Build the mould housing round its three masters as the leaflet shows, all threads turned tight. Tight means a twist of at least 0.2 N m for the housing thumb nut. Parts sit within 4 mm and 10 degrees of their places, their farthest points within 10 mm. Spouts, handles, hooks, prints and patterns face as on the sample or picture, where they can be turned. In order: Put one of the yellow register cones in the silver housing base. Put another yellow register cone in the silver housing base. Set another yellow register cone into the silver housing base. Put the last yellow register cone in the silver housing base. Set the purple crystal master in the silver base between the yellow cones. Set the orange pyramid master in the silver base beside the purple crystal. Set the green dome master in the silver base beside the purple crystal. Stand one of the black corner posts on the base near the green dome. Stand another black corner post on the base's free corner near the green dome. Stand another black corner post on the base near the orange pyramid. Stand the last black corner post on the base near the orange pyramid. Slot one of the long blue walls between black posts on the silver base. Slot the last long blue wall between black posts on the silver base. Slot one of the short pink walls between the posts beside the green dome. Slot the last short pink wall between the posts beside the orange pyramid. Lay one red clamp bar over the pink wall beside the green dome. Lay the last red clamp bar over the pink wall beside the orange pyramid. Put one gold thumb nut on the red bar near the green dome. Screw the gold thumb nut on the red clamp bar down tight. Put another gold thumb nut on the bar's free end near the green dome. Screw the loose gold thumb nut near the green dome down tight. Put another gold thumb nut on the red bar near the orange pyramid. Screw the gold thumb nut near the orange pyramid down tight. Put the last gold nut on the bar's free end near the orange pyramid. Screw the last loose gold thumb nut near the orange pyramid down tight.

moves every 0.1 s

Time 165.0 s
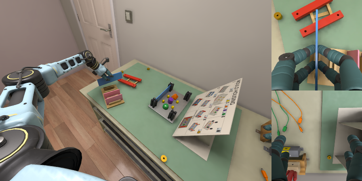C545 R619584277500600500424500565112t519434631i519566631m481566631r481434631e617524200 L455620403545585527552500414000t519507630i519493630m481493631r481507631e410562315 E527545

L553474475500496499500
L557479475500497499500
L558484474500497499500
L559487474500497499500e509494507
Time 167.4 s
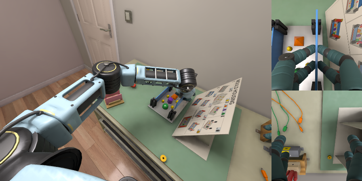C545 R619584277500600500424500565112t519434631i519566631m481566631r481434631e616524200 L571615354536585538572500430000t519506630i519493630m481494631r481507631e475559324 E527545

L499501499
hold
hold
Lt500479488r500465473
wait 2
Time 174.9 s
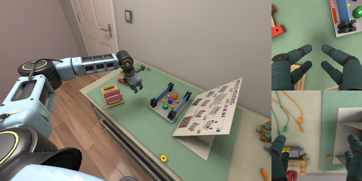C545 R619584277500600500424500565112t519434631i519566631m481566631r481434631e617524200 L498614369524596515554500416017t519516631i519484631m481483631r481517631e419556321 E527545

L439500512497505506500
L439500512497505506500
L439500512497505506500e480496487
L440502512497505506500e482496488
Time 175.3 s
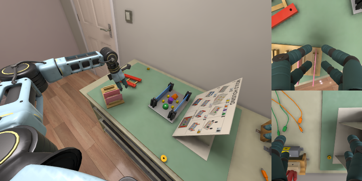C545 R619584277500600500424500565112t519434631i519566631m481566631r481434631e617524200 L476615373518598510549500413017t519516631i519484631m481483631r481517631e410556316 E527545

L442505511497505506500
L455512508498504505500
L471518505499503504500
L487516502499502503500
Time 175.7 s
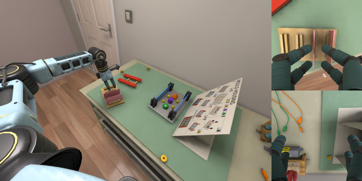C545 R619583277500600500424500565112t519434631i519566631m481566631r481434631e617524200 L460618377513599506544500410017t519516631i519484631m481483631r481517631e406556312 E527545

L495509500
hold
hold
L500499499
L500500499r500499500
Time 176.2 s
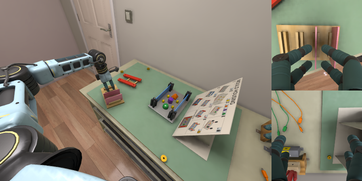C545 R619583277500600500424500565112t519434631i519566631m481566631r481434631e617524200 L458621377512599506543500410017t519516631i519484631m481483631r481517631e406556313 E527545

L501506500501501499500t500496498i500505498m500506498r500494498
L502514501t500499500i500502500m500502500r500498500
L502520501t500496499i500505498m500506498r500495498
L501521501t500493498i500510496m500510496r500490496
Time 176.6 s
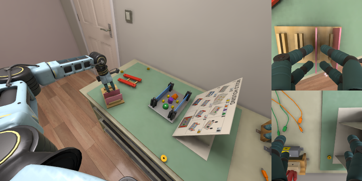C545 R619583277500600500424500565112t519434631i519566631m481566631r481434631e617524200 L459624377513599506542500409012t519514630i519486630m481486630r481514630e407557313 E527545

L500519500t500501501i500499501m500499501r500502501
L500515499
L500511499
L500507499500501500500t500502500r500503501
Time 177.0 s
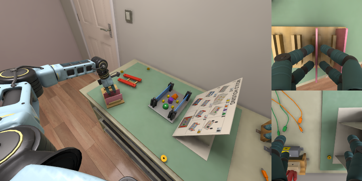C545 R619583277500600500424500565112t519434631i519566631m481566631r481434631e617524200 L459631378513599506542500409012t519514631i519487631m481487631r481514631e408559314 E527545

L500503499
hold
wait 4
L501499499
hold
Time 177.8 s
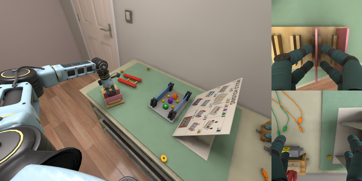C545 R619583277500600500424500565112t519434631i519566631m481566631r481434631e617524200 L459632378513599506542500409013t519515631i519486631m481486631r481515631e408559314 E527545

hold
hold
Lt500496500i500504500m500505500r500495500
Li500505500
Lt500496500i500505500m500506500r500495500
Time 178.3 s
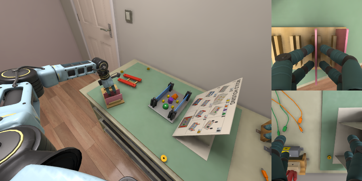C545 R619583277500600500424500565112t519434631i519566631m481566631r481434631e617524200 L459632378513599506541500409010t519513631i519487631m481487631r481513631e408559314 E527545

Lt500495500i500505500m500506500r500495500
Li500505500m500505500r500495500
Lt500495500i500505500m500501500r500499500
Lt500493496i500513494m500514493r500487494
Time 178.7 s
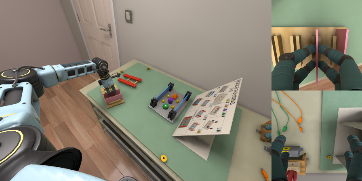C545 R619583277500600500424500565112t519434631i519566631m481566631r481434631e617524200 L459632378513599506542500409001t519509632i519492632m481492632r481509632e408559314 E527545

Lt500484491i500526484m500527483r500473484
Lt500477484i500536472m500537472r500464473
Li500534473m500535473
L500499498t500478486i500534474
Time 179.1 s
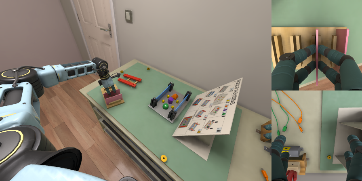C545 R619583277500600500424500565112t519434631i519566631m481566631r481434631e617524200 L459632378513599506542500409000t519507630i519494631m481494631r481507631e408559314 E527545

hold
Lm500534474
hold
L500498499
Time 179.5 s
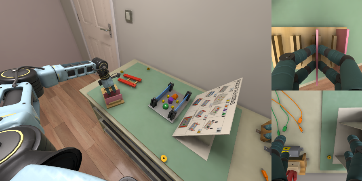C545 R619583277500600500424500565112t519434631i519566631m481566631r481434631e617524200 L459632377513599506542500409000t519507630i519494631m481494631r481507631e408559314 E527545

L500491499
L500480499
L502464498501505500500
L504450497500511500500
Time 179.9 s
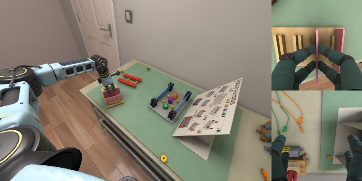C545 R619583277500600500424500565112t519434631i519566631m481566631r481434631e617524200 L459626377513599506540500408000t519507630i519494631m481494631r481507631e407558313 E527545

L513442494500517500500
L523442491500519500500
L536450486500521500500e516485511
L546460482499521501500
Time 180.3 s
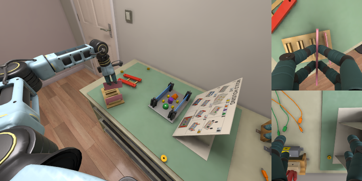C545 R619583277500600500424500565112t519434631i519566631m481566631r481434631e617524200 L465608375514599504523501403000t519507630i519494631m481494631r481507631e409553315 E527545

L554474479499521501500
L559485477500521500500
L562493477500520499500
L562497476500520499500
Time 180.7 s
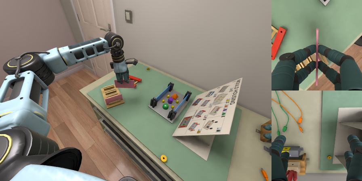C545 R619584277500600500424500565112t519434631i519566631m481566631r481434631e617524200 L487600367514599500493501400000t519507630i519494631m481494631r481507631e419551321 E527545

L562499476500520500500
L562499476500521500500
L562500476500521500500t500479488e549497513
L561500477500521499500e550498510
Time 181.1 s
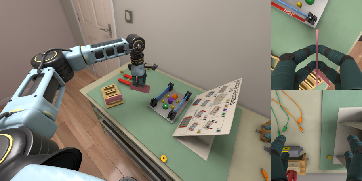C545 R619584277500600500424500565112t519434631i519566631m481566631r481434631e617524200 L509599359512599496468500405000t519507630i519494631m481494631r481507631e434550327 E527545

L561503477500520499500e551498506
L560507477500520499500
L557516478500520499500
L552525480500520499500
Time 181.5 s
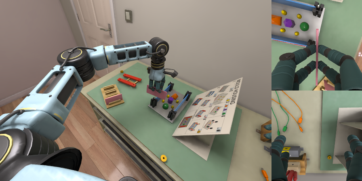C545 R619583277500600500424500565112t519434631i519566631m481566631r481434631e617524200 L529601352511599493448500414000t519507630i519494631m481494631r481507631e453550328 E527545

L537531485500517499500
L521531491500513499500
L508522496501508499500
L501511499
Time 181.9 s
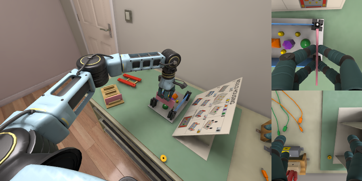C545 R619583277500600500424500565112t519434631i519566631m481566631r481434631e616524200 L541611347510599490432499427000t519507630i519494631m481494631r481507631e463555327 E527545

hold
hold
hold
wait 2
L497499500
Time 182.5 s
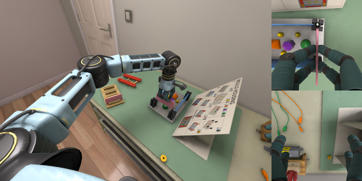C545 R619583277500600500424500565112t519434631i519566631m481566631r481434631e616524200 L542613347510599491431500428000t519507630i519494631m481494631r481507631e463555327 E527545

hold
hold
hold
L499501499500500501500
L499502498
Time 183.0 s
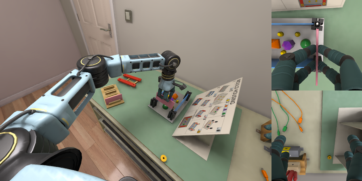C545 R619583277500600500424500565112t519434631i519566631m481566631r481434631e616524200 L542613348510599491431500428000t519507630i519494631m481494631r481507631e463555327 E527545

L499505498500499502500
L499507498
L499508499
L499508499
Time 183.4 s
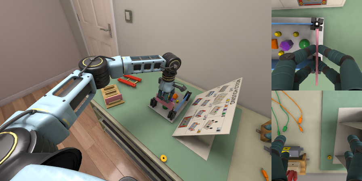C545 R619583277500600500424500565112t519434631i519566631m481566631r481434631e616524200 L542615347508599491431499427000t519507630i519494631m481494631r481507631e464556327 E527545

L499508499
L499507499
hold
hold
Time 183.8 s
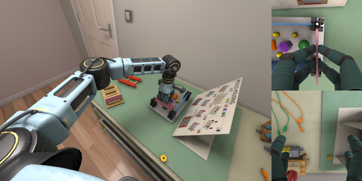C545 R619583277500600500424500565112t519434631i519566631m481566631r481434631e616524200 L542618347508599491432499427000t519507630i519494631m481494630r481507631e465557327 E527545

L498501500
hold
hold
L498509499
L498517499500502499500
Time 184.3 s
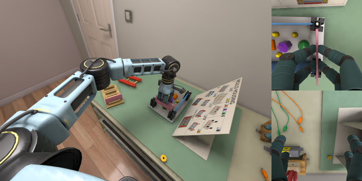C545 R619583277500600500424500565112t519434631i519566631m481566631r481434631e616524200 L542619347508599491432499427000t519507630i519494631m481494631r481507631e465558327 E527545

L498523499
L498524499
L498522499t500480489i500534473r500465473
L498520499
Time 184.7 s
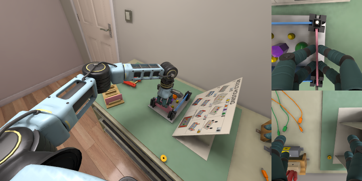C545 R619583277500600500424500565112t519434631i519566631m481566631r481434631e616524200 L542627347509599491431500427000t519507630i519493631m481494630r481507631e465561327 E527545

L498517499
L498514499
L498512499
L498510499
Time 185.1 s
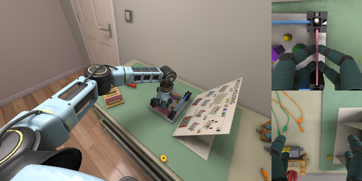C545 R619583277500600500424500565112t519434631i519566631m481566631r481434631e617524200 L542631347509599491431499428000t519507630i519494630m481494630r481507631e465564326 E527545

hold
hold
hold
L499500501500500500500
hold
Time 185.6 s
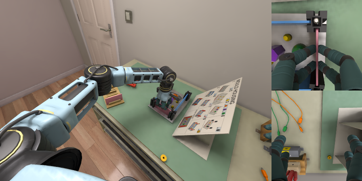C545 R619583277500600500424500565112t519434631i519566631m481566631r481434631e617524201 L542632348509599491431500428000t519507630i519494630m481494630r481507631e466564327 E527545

hold
hold
L499499500
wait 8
Lt500488494i500521487m500521488r500478487
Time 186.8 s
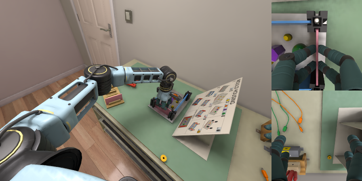C545 R619583277500600500424500565112t519434631i519566631m481566631r481434631e617524200 L542631347509599491431500428000t519507630i519494630m481494630r481507631e466564326 E527545

Lt500499499i500502499m500502499r500498499
Lt500502500i500498500m500498500r500502500
Lt500504500i500496500m500496500r500503500
L499500499t500506500i500492500m500492500r500506500
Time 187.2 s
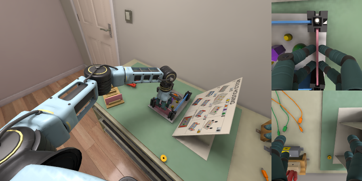C545 R619583277500600500424500565112t519434631i519566631m481566631r481434631e616524200 L542631347509599491431500428002t519510630i519492631m481492631r481510631e466564326 E527545

Lt500508501i500492500m500491500r500507500
Lt500504501m500494500
Lr500503500
L498495499500499500500
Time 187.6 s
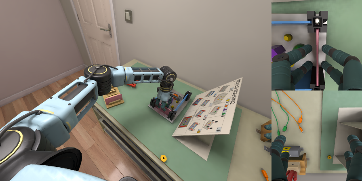C545 R619583277500600500424500565112t519434631i519566631m481566631r481434631e616524200 L542631347509599491431500428017t519516631i519484631m481484631r481517631e465564326 E527545

L497487499499497500500
L490476501499492500500
L478464505500485500500
L463461508500479500500
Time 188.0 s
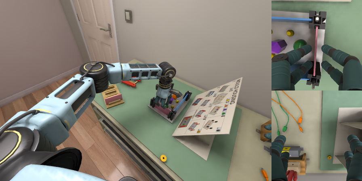C545 R619583277500600500424500565112t519434631i519566631m481566631r481434631e616524200 L539624348510599491438499422017t519516631i519483631m481484631r481517631e461560327 E527545

L449467511500476500500
L441478513499475500500
L437487514499475500500r500499500
L436493515499475501500
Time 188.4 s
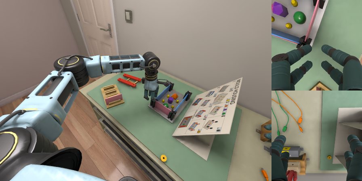C545 R619583277500600500424500565112t519434631i519566631m481566631r481434631e617524200 L520615352513599495463500407017t519516631i519483631m481484631r481517631e442556328 E527545

L436497515499475501500
L436499514499475501500
L436500514500475501500
L436501514500475501500
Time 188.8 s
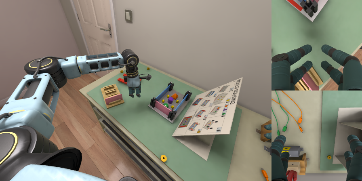C545 R619583277500600500424500565112t519434631i519566631m481566631r481434631e617524200 L501614357513599498490499401017t519516631i519483631m481484631r481516631e423556323 E527545

L436501514500475500500
L437503514500475500500
L438506514500475500500
L444510513500477501500
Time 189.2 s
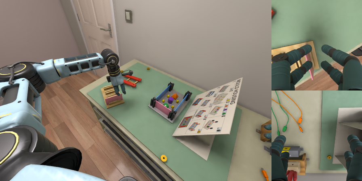C545 R619583277500600500424500565112t519434631i519566631m481566631r481434631e617524200 L476615363514599503525499403017t519516631i519483631m481484631r481516631e408556314 E527545

L457515509500481501500
L473515505500487501500
L488510502
L496504500
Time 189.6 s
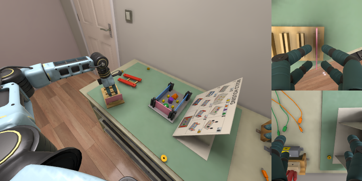C545 R619583277500600500424500565112t519434631i519566631m481566631r481434631e617524200 L464620366512599505542499409017t519516631i519483631m481484631r481516631e403557310 E527545

hold
hold
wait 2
L501499499
hold
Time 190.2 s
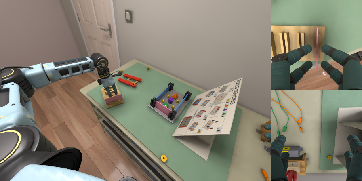C545 R619583277500600500424500565112t519434631i519566631m481566631r481434631e617524200 L464620366512599505542499409017t519516631i519483631m481484631r481516631e403557310 E527545

L501499499
hold
hold
L501507499t500499500i500502500m500501500r500499500
L501515498501500499500t500496499i500505499m500505498r500494498
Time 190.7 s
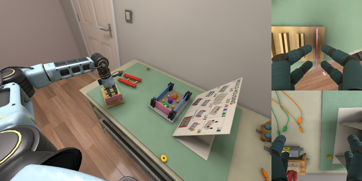C545 R619583277500600500424500565112t519434631i519566631m481566631r481434631e617524200 L464622366512599505542499409016t519516631i519484631m481484631r481516631e403557310 E527545

L501522498t500499500i500502500m500501500r500499500e502502502
L500523498t500496499i500506498m500507498r500493498e502501502
L500519499501501500500t500501501i500499501m500499501r500502501
L500515499r500502501
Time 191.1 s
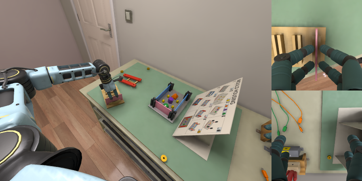C545 R619583277500600500424500565112t519434631i519566631m481566631r481434631e617524200 L465629366513599506542500409010t519513631i519487630m481488630r481512630e404558310 E527545

L500510499
L500507499t500501500
hold
hold
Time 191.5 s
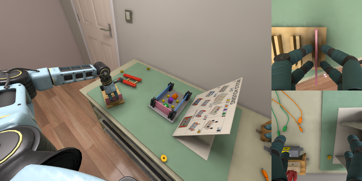C545 R619583277500600500424500565112t519434631i519566631m481566631r481434631e617524200 L465632366513599506541500409013t519515631i519485631m481486631r481515631e404558311 E527545

hold
Lt500495500i500505500m500505500r500495500
hold
Lt500495500i500505500m500505500r500495500
Lt500495500i500505500m500505500r500495500
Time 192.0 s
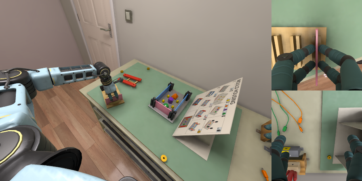C545 R619583277500600500424500565112t519434631i519566631m481566631r481434631e617524200 L465632366513599506541500409004t519510631i519490631m481490631r481510631e404558311 E527545

Lt500495500i500505500m500505500r500495500
Lt500499500i500501500m500501500r500499500
Lt500491495i500515492m500514492r500485492
Lt500482489i500528482m500528482r500472482
Lt500476484i500536473m500535474r500465473
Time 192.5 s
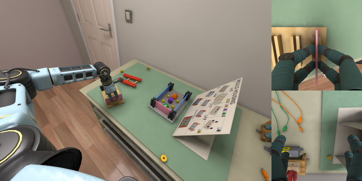C545 R619583277500600500424500565112t519434631i519566631m481566631r481434631e617524200 L465632366513599506541500409000t519507630i519493631m481493630r481507631e404558311 E527545

Lt500477485r500466474
Lt500478486r500466475
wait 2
L500491499
L500481499
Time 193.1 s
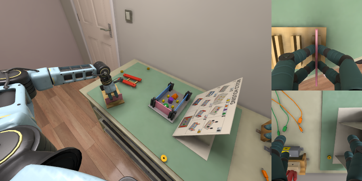C545 R619583277500600500424500565112t519434631i519566631m481566631r481434631e617524200 L465630366513599506541500409000t519506630i519493631m481493630r481507630e404558311 E527545

L500467499
L499455499
L499447499
L500444499
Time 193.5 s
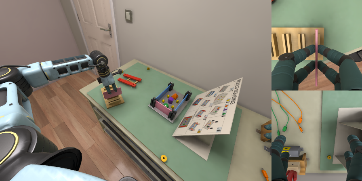C545 R619583277500600500424500565112t519434631i519566631m481566631r481434631e617524200 L465617366513599506541501409000t519506630i519493631m481493630r481507630e402556309 E527545

L500452499
L500462499
L500478499
hold
